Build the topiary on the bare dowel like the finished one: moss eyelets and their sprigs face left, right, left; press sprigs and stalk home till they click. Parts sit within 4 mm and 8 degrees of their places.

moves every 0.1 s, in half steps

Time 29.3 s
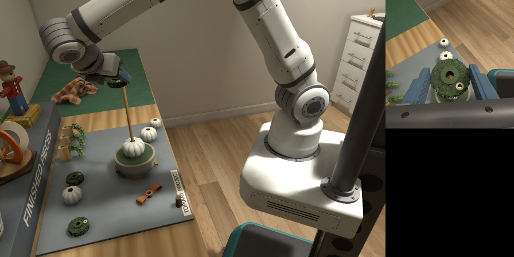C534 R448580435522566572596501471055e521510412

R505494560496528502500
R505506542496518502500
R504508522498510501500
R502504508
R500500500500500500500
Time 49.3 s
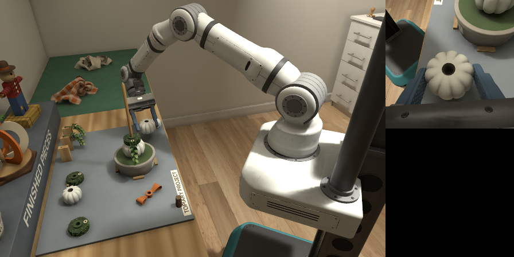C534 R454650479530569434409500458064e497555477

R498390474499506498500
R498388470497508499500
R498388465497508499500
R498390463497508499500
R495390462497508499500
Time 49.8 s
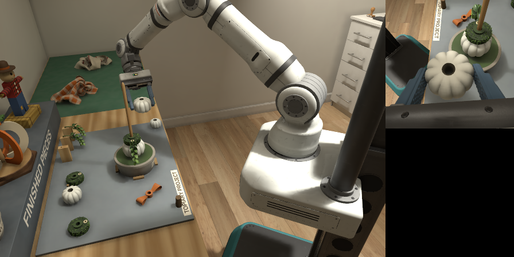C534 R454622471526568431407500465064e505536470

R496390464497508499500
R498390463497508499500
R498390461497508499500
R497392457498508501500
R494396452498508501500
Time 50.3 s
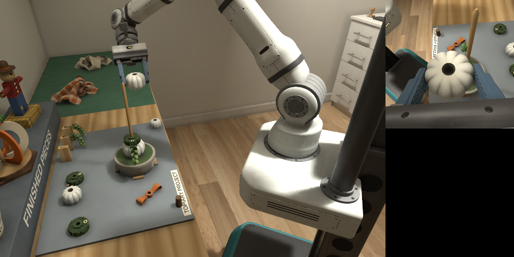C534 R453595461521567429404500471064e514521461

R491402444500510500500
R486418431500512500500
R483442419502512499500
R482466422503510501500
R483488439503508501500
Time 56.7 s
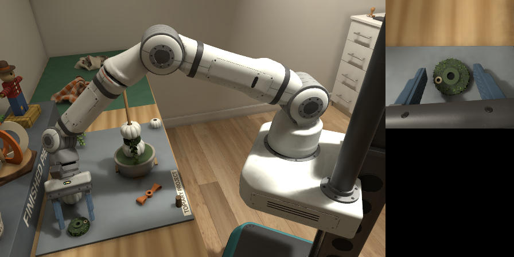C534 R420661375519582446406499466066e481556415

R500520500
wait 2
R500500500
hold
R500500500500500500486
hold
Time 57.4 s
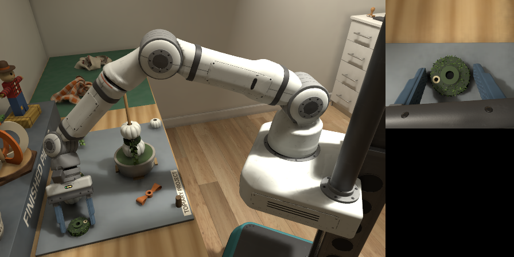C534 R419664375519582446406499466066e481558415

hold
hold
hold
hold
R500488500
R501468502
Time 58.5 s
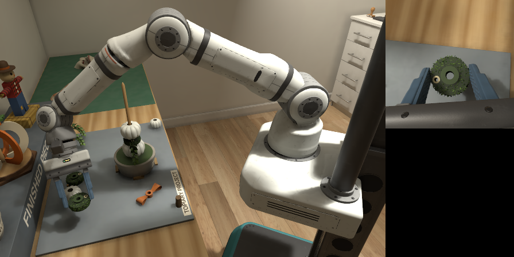C534 R423643382526583450412499452054e486545418

R534398566502460499500
R535398567501460497500
R534398568501460497500
R535400567500458500500
R535398567500458500500
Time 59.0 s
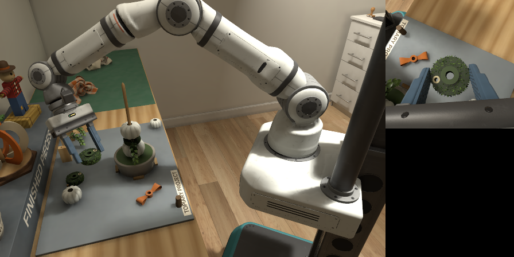C534 R432618399542583463433500426054e493534424

R536398569500458500500
R534400570502458499500
R533404571502458499500
R535406572500458500500
R535414576500458500500
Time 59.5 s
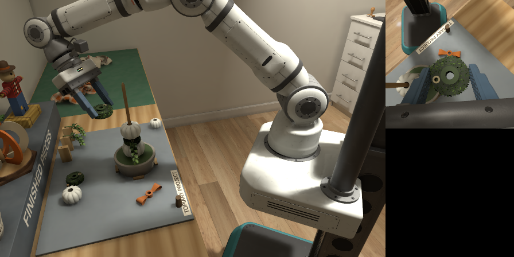C534 R440593416552583480463500407054e501525427

R534422579500458500500
R533440580501458497500
R530462583501460497500
R525484577501466497500
R517500563501474497500
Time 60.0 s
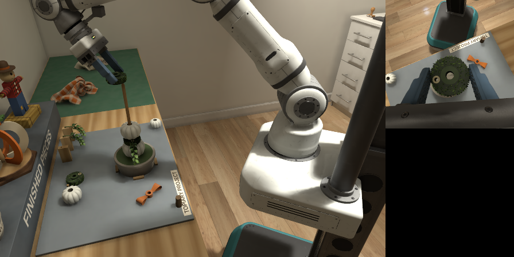C534 R448580436556583498496500400054e507519431

R510506538501482497500
R503506516
hold
hold
hold
R502512499
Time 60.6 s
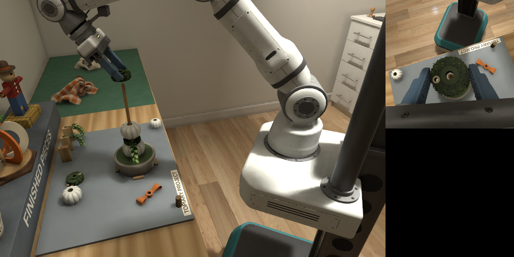C534 R449581441557582503504501400054e507519432

R502526499
R500538500
R500546500
R500564500
R500584500
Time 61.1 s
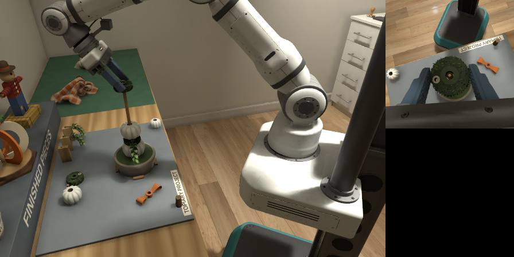C534 R449591441557582503504501400054e506521432

R500600500
R500604500
R500596500
R500580500
R500558500
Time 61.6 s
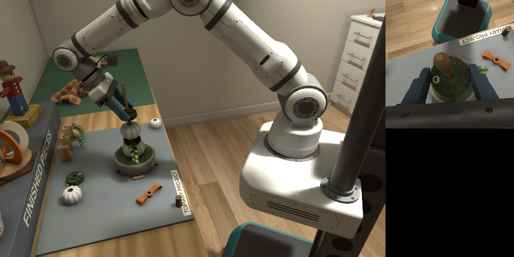C534 R449615441557582503504501400054e499527432

R502536499
R500518500
hold
R500500500
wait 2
R500498500500500500513
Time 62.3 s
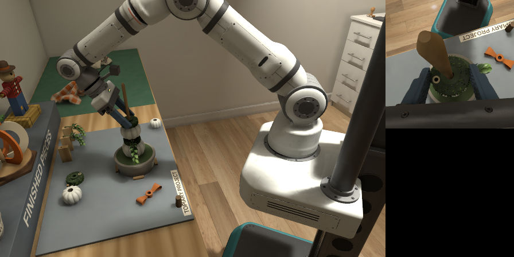C534 R449620441557582503504501400054e498529433

hold
R500500500
hold
hold
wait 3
R491486500
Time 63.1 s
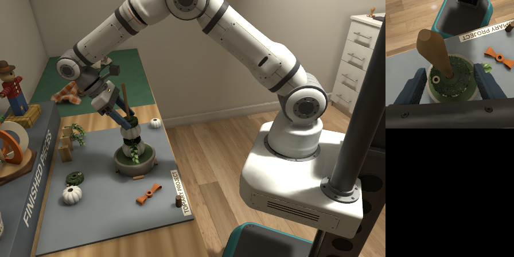C534 R449620441557582503504501400067e498529433

R480476501499500503500
R461480506498500510500
R444496514498498519500
R419514526498494532500
R402530537498490541500
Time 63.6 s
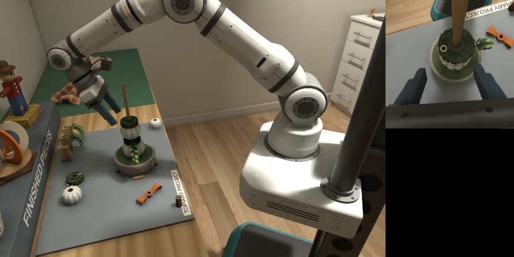C534 R435619445543590503507500400067e496531434

R392542544497490548500
R391548549496488551500
R390550554493488555500
R392550553493488555500
R392552553492488555500
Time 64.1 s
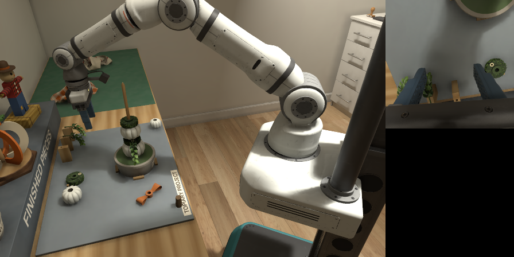C534 R408631457501600500517500401067e493537441

R393552550491488554500
R401548548491488549500
R414546542492490542500
R438540528494492532500
R464534518496496520500
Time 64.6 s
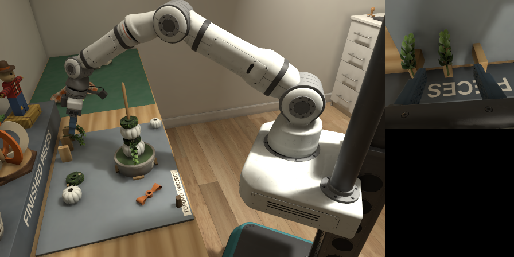C534 R387642467468594491526500403067e488547449

R483520506498498510500
hold
hold
hold
hold
R500520500501500502462
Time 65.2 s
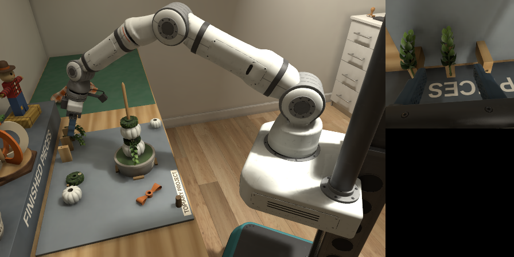C534 R386644467465593491526500403067e487549450

R503540501
R502550499
R500540500
R500522500
hold
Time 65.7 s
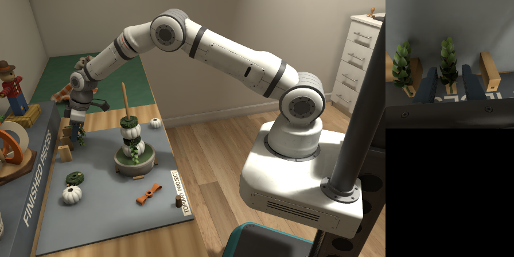C534 R386653467465593491526501403030e485554451

hold
hold
hold
R500498500500500500497
hold
R500500500500500500497
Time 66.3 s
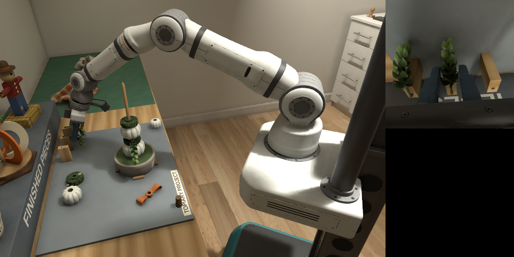C534 R386653467465593491526501403026e485554451

R500500500500500500497
R500500500500500500497
R500498500500500500497
R502498499500500500497
R502500499500500500497
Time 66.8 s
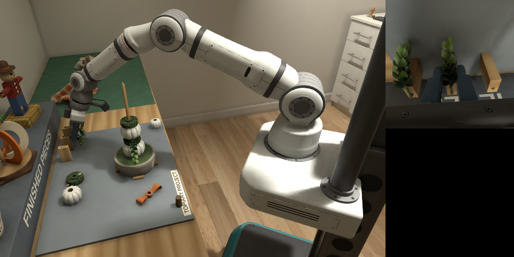C534 R386653467465593491526501403019e485554451

R500500500500500500497
hold
R500500500500500500497
hold
R500496500500500500497
R500480500500500500497
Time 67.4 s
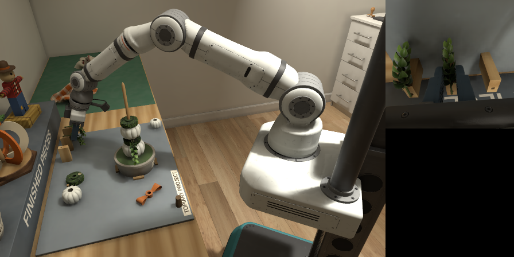C534 R386653467465593491526500403016e485554451

R500462500500500500497
R502452499500498500500
R506454499500494500497
R521456498500482500500
R540458496499468498500
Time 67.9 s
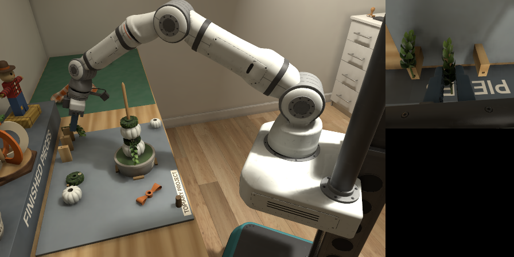C534 R389642467466593488534501406015e488547451

R559458493501452497500
R571458490501442497500
R579458488501436497500
R584458490501434497500
R583460493503432496500
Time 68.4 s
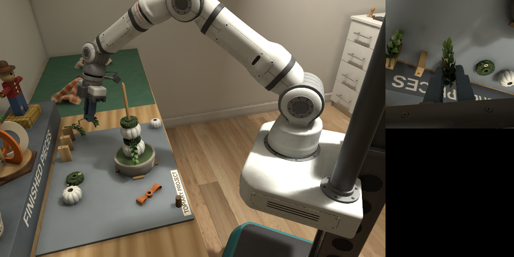C534 R407632465477594475576501435015e497535452

R583460493503432496500
R583460493504432498500
R585462492504432498500
R585462492504432498500
R581464493504434498500
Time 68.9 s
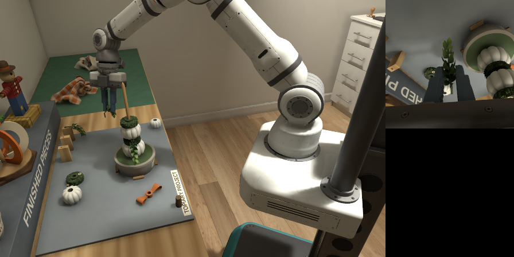C534 R428622463495595470599501488015e507524452

R576466496504438498500
R568470498502444499500
R553478499502458499500
R536486500502472499500
R517492498502486499500
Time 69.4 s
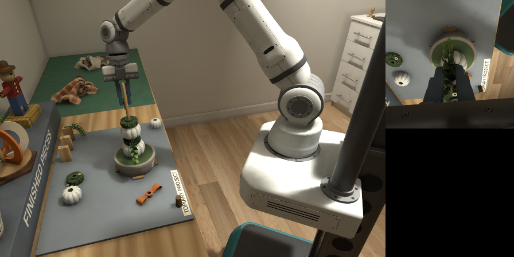C534 R442617463506596472597501525015e514517449

hold
hold
R500500500499500498500
hold
hold
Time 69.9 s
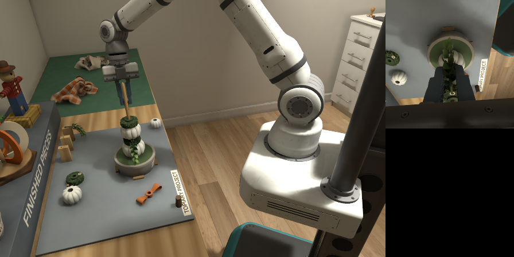C534 R442616463508596472596500526015e514517449

hold
R506500481
R509500464501500502500
R512500456
R509500464
R506504481
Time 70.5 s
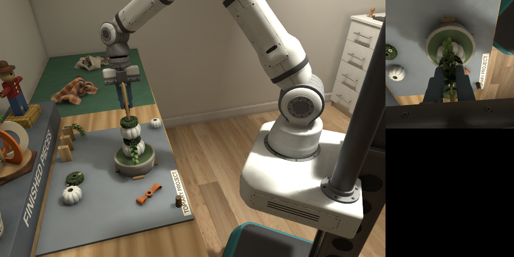C534 R444617456507596473596501526016e516514446

R503506492
R502510499
R500514500500500500507
hold
R500504500
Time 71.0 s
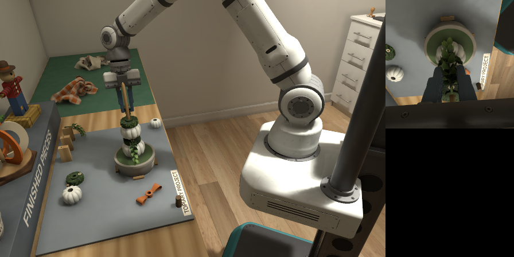C534 R444619455507596473596500526019e515515445

R500500500500500500507
hold
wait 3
R500508500500500500505
R500518500
R500524500
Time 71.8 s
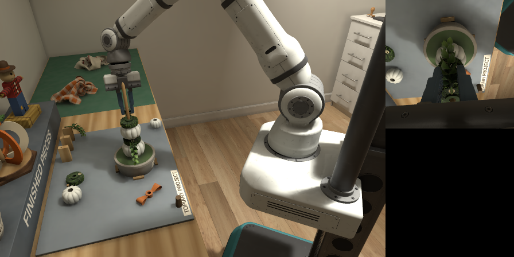C534 R444621455507596473596500526020e515515446

R500522500
R500524500
R500526500
R500522500
R501518502
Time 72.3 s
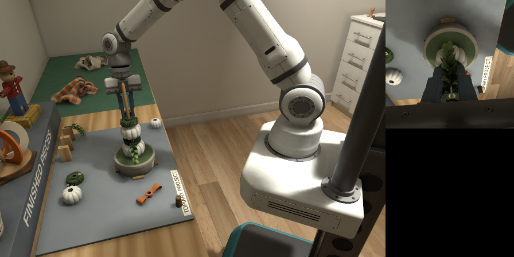C534 R444624454507596472596501526019e513517446

R501510502
R499504503503500501500
R499494503515500504500
R499488503528500506500
R499484503530500507500
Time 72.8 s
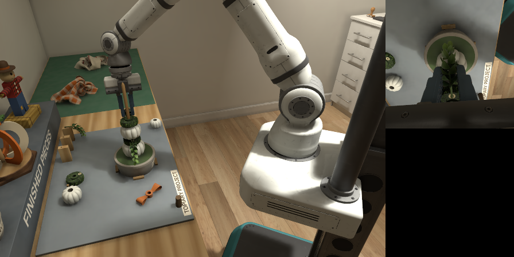C534 R444622455504599484596501526019e516514443

R499484503526500507500
R499488503
R500496500505500502500
hold
hold
hold
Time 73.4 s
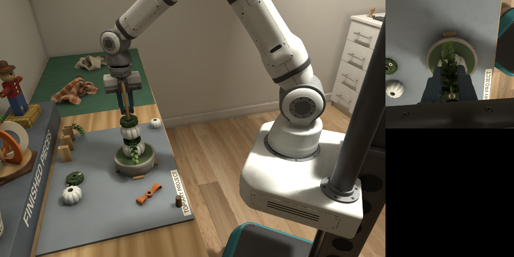C534 R444621455501600493596501526019e519511440

R500504500497500499500
R500508500
R500508500497500499500
hold
hold
hold
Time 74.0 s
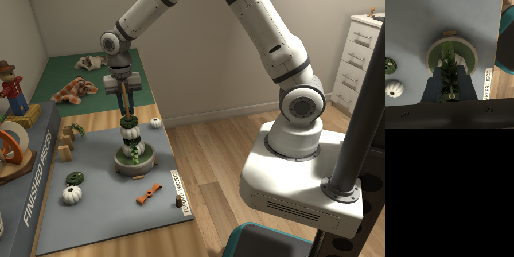C534 R444622455502600491596501526019e518512441

R500500500500500500511
hold
hold
hold
R502500499
hold
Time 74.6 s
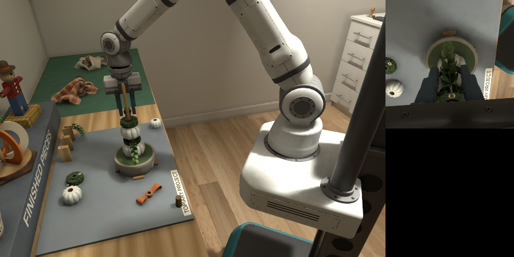C534 R444622455502600491596501526030e518512441

hold
hold
R501480502500500500535
R498462501
R486448498503500501500
R467450492504498500500
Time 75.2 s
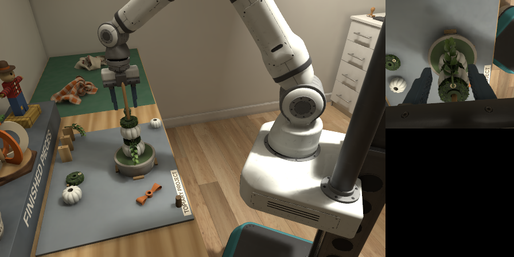C534 R442614455501600492596501527055e520511440

R439466481508496503500
R418488469513494505500
R413514454521494506500
R419534439525496506500
R434550430527498509500
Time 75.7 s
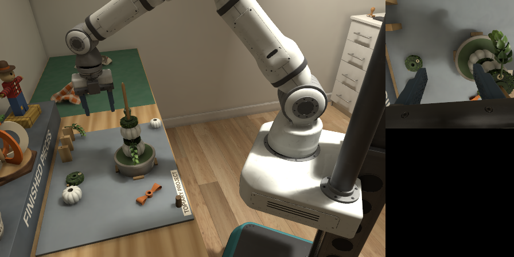C534 R423615444498600507595500530065e510517433

R445558424528500511500
R455562422529502510500
R460562419529504510500
R463562420529504510500
R467562418531502509500
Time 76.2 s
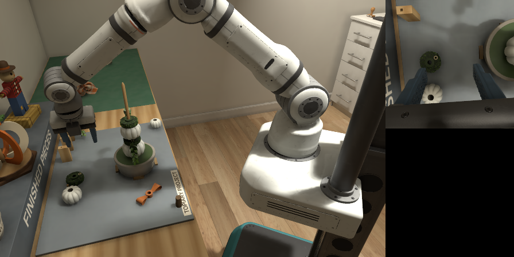C534 R412631424490594532596500528065e499527418

R468564417531502509500
R469564419531502509500
R472564429527504509500
R477564440523504506500
R484556459516502505500
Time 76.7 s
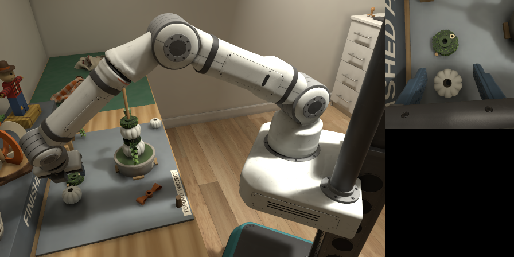C534 R405647406486583554597500526065e489546400

R491544478
R496522493503500501500
hold
R500500500
hold
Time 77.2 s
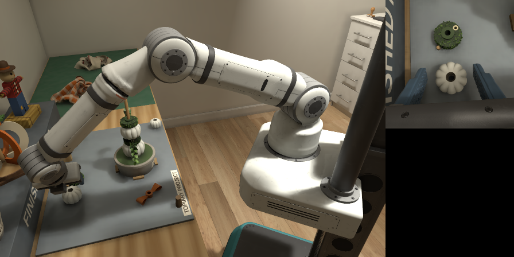C534 R405651404485582556597500526065e487552397

hold
R500514500
R502530499
R502544499
R500548500
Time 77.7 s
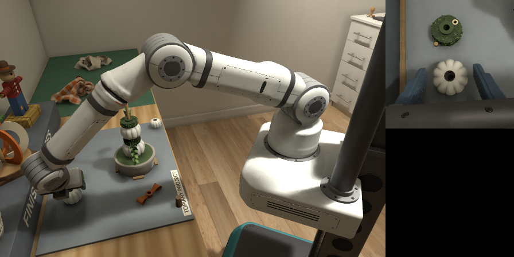C534 R405658404485582555597500526065e486555396

R500542500
R500532500
R500514500
hold
hold
hold
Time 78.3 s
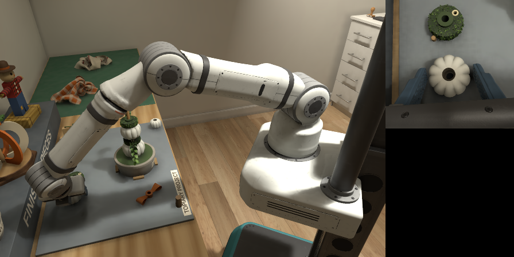C534 R405663404485582555597500526065e484560396

hold
R500500500501500502487
hold
hold
hold
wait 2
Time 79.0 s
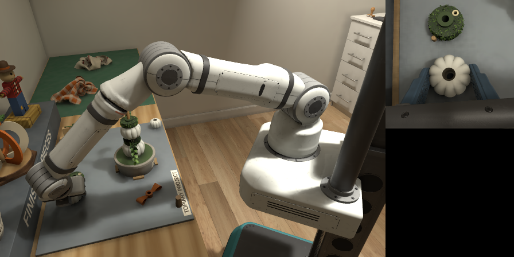C534 R405663404484582556597501526055e484560396

R502488499500500500497
R502468499
R507438505
R516414514500502500500
R525396523500506500500
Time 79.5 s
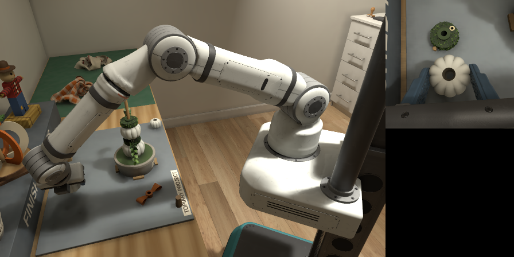C534 R407650406484582556597501525055e487551397

R536390532500508500500
R543390537500508500500
R546392540500508500500
R546394540502510499500
R545394538502510499500
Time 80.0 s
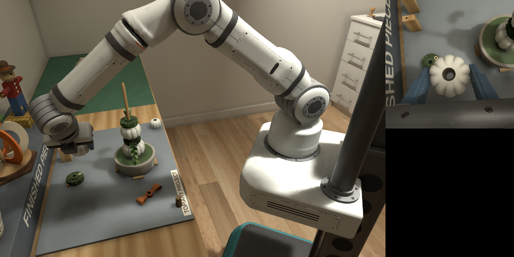C534 R417623415488581557598501518055e500530404

R546394540502510499500
R546394540500510500500
R547396541502510499500
R548396543502510499500
R553400545502510499500
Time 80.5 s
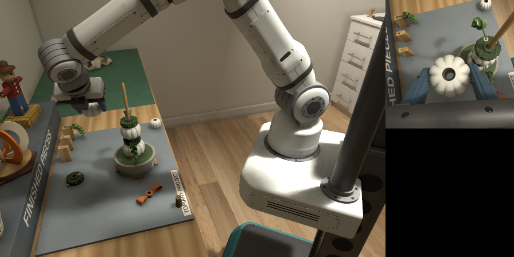C534 R429597426493581558599501510055e515514411

R558404550500510500500
R563418556499510498500
R567434563499512498500
R562458559499510498500
R550482547500508500500
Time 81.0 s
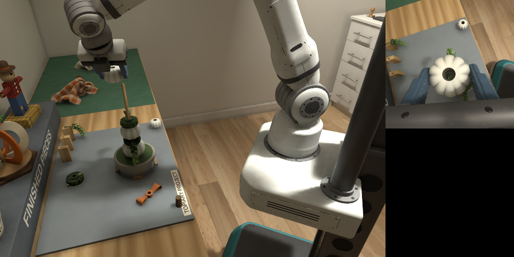C534 R445580440498582558600501502055e532503419

R533498531
R515502513500502500500
R504500503
hold
hold
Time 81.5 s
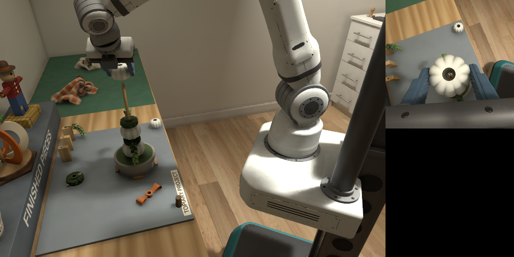C534 R448580443499582558600501500055e535502421

R500512500
R500526500
R500536500
R500538500499500498500
R500552500
